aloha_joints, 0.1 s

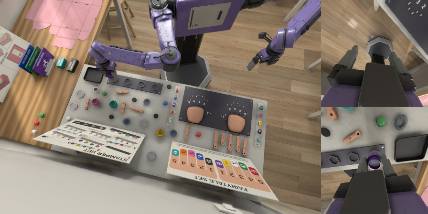R joints 87 -8 -92 119 -121 114 51, 287 -564 79, 8 -3 -100, -33 -94 0, 42. L joints 147 58 44 125 87 96 -148, 399 228 165, 0 0 -100, 13 -99 0, 94. Torso joints 648. Base. Camera 793 -324 984, -29 2 -96, 14 99 -3
[2.574, 1.006, 0.774, 2.186, 1.520, 1.676, -2.582, 1.00, 1.526, -0.141, -1.607, 2.077, -2.110, 1.983, 0.897, 0.45, 0.648, 0.000, 0.000, 0.000]

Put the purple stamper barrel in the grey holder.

[2.575, 1.008, 0.774, 2.187, 1.520, 1.676, -2.583, 1.00, 1.485, -0.150, -1.574, 2.109, -2.049, 1.965, 0.912, 0.34, 0.648, 0.000, 0.000, 0.000]
